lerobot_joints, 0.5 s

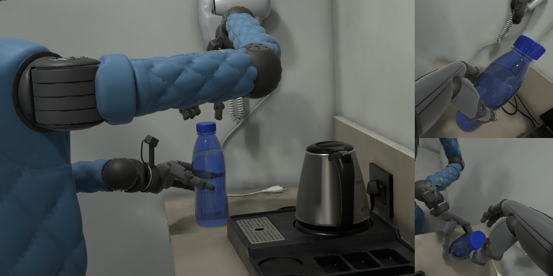R joints 95 28 -73 75 110 -78 -44, 563 -83 259, 0 0 -100, -2 100 0, 65, tips 16 0 123, 27 82 125, 6 83 125, -16 83 121. L joints 49 9 -78 97 -26 -75 154, 565 -84 101, 63 -68 -37, -73 -68 0, 68, tips 17 -4 124, 27 -89 125, 6 -90 124, -16 -86 121. Torso joints 335. Camera -579 -1041 483, 76 63 -19, 63 -78 -7
{"right_j1.pos": 94.7, "right_j2.pos": 27.9, "right_j3.pos": -73.0, "right_j4.pos": 75.5, "right_j5.pos": 110.1, "right_j6.pos": -78.3, "right_j7.pos": -43.9, "right_grip.pos": 68, "right_thumb_x.pos": 16.2, "right_thumb_y.pos": 0.3, "right_thumb_z.pos": 122.5, "right_index_x.pos": 26.8, "right_index_y.pos": 82.1, "right_index_z.pos": 124.9, "right_middle_x.pos": 5.6, "right_middle_y.pos": 82.5, "right_middle_z.pos": 124.9, "right_ring_x.pos": -15.8, "right_ring_y.pos": 82.9, "right_ring_z.pos": 121.3, "left_j1.pos": 49.1, "left_j2.pos": 8.7, "left_j3.pos": -77.6, "left_j4.pos": 96.6, "left_j5.pos": -25.9, "left_j6.pos": -74.7, "left_j7.pos": 154.0, "left_grip.pos": 71, "left_thumb_x.pos": 16.6, "left_thumb_y.pos": -4.3, "left_thumb_z.pos": 124.1, "left_index_x.pos": 27.4, "left_index_y.pos": -88.8, "left_index_z.pos": 124.7, "left_middle_x.pos": 5.6, "left_middle_y.pos": -89.5, "left_middle_z.pos": 124.4, "left_ring_x.pos": -16.1, "left_ring_y.pos": -86.2, "left_ring_z.pos": 120.8, "t1.pos": 334.5}

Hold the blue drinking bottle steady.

{"right_j1.pos": 100.6, "right_j2.pos": 35.6, "right_j3.pos": -82.3, "right_j4.pos": 95.9, "right_j5.pos": 87.6, "right_j6.pos": -63.4, "right_j7.pos": 11.3, "right_grip.pos": 58, "right_thumb_x.pos": 16.5, "right_thumb_y.pos": 10.4, "right_thumb_z.pos": 123.7, "right_index_x.pos": 27.0, "right_index_y.pos": 82.4, "right_index_z.pos": 124.9, "right_middle_x.pos": 5.6, "right_middle_y.pos": 82.8, "right_middle_z.pos": 124.9, "right_ring_x.pos": -16.2, "right_ring_y.pos": 83.2, "right_ring_z.pos": 121.3, "left_j1.pos": 49.1, "left_j2.pos": 8.9, "left_j3.pos": -77.6, "left_j4.pos": 96.7, "left_j5.pos": -25.9, "left_j6.pos": -74.7, "left_j7.pos": 154.0, "left_grip.pos": 56, "left_thumb_x.pos": 18.5, "left_thumb_y.pos": -42.4, "left_thumb_z.pos": 118.2, "left_index_x.pos": 25.5, "left_index_y.pos": -66.9, "left_index_z.pos": 122.9, "left_middle_x.pos": 5.6, "left_middle_y.pos": -77.5, "left_middle_z.pos": 122.7, "left_ring_x.pos": -16.2, "left_ring_y.pos": -81.7, "left_ring_z.pos": 120.9, "t1.pos": 333.7}
